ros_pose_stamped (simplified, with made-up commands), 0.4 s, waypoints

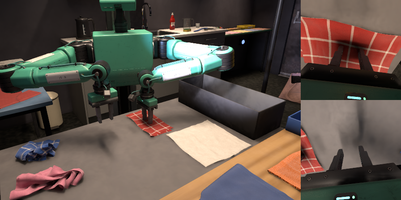R 507 -139 92, -1 1 -100, 35 -94 -1, 40. L 421 60 14, 0 0 -100, -94 -35 0, 40. Base. Camera 1364 -139 534, -90 20 -40, 23 97 -2
right_pose: {position: {x: 0.5066, y: -0.1393, z: 0.0919}, orientation: {x: -0.984, y: -0.178, z: 0.003, w: 0.004}}
right_gripper: {position: 0.0402}
left_pose: {position: {x: 0.4211, y: 0.0597, z: 0.0136}, orientation: {x: -0.822, y: 0.569, z: 0.000, w: 0.001}}
left_gripper: {position: 0.0400}
base: {forward: 0.0000, left: 0.0000, turn_left: 0.000}

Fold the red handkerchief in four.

right_pose: {position: {x: 0.5066, y: -0.1393, z: 0.0918}, orientation: {x: -0.984, y: -0.178, z: 0.003, w: 0.004}}
left_pose: {position: {x: 0.4209, y: 0.0598, z: 0.0107}, orientation: {x: -0.822, y: 0.569, z: -0.002, w: 0.001}}
